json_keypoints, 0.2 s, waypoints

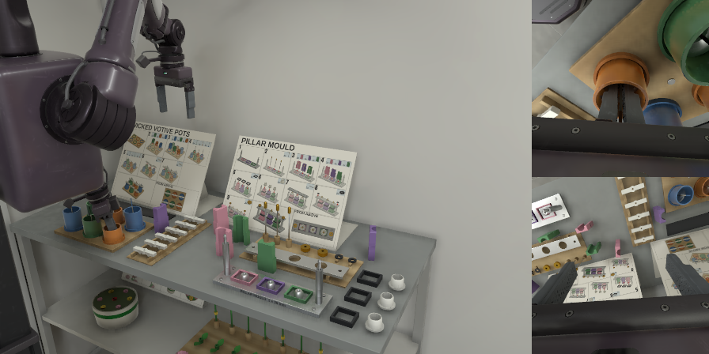R 472 85 421, 0 0 -100, 0 100 0, 110. L 331 273 36, 18 -12 -98, 55 83 0, 6. Base. Camera -325 -970 729, 69 63 -37, 67 -75 -3
{"right": {"points": [471.9, 85.7, 541.0, 471.7, 20.4, 421.1, 471.6, 150.4, 420.8]}, "left": {"points": [309.6, 287.0, 152.7, 338.6, 283.8, 35.6, 324.3, 262.3, 35.5]}, "base": [0.0, 0.0, 0.000]}

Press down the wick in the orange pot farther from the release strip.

{"right": {"points": [471.9, 85.8, 540.9, 471.8, 20.4, 421.1, 471.7, 150.4, 420.6]}, "left": {"points": [309.6, 287.2, 152.0, 339.2, 284.8, 34.9, 323.7, 261.6, 34.8]}, "base": [0.1, -0.1, 0.000]}
